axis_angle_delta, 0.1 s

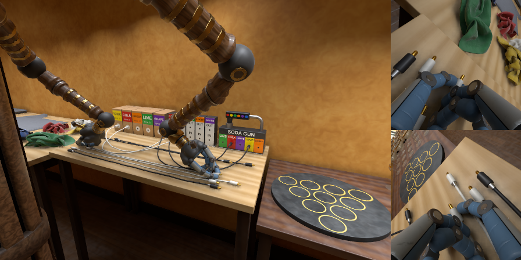R 489 -384 15, 0 -80 -60, 0 60 -80, 0, tips 0 20 145, 17 0 179, 0 -26 104, -17 0 178. L 500 436 17, 5 80 -60, 3 60 80, 0, tips 0 -21 145, 11 1 176, 0 24 104, -19 -1 179. Base. Camera -224 -607 429, 87 39 -29, 41 -91 1

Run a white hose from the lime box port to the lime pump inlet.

right position: -0.1 0.2 -0.5; rotation: -0.99 0.11 0.06 0.7; thumb: 0.0 0.7 -0.6; index: 0.0 0.1 0.1; middle: 0.0 0.0 0.8; ring: 0.0 0.0 0.2
left position: -0.1 -0.1 -0.4; rotation: 0.96 0.28 -0.04 0.6; thumb: 0.0 -0.6 -0.4; index: -1.8 -0.1 -1.3; middle: 0.0 0.1 0.8; ring: 2.0 0.1 -1.1
base: 0.0 0.0 0.0
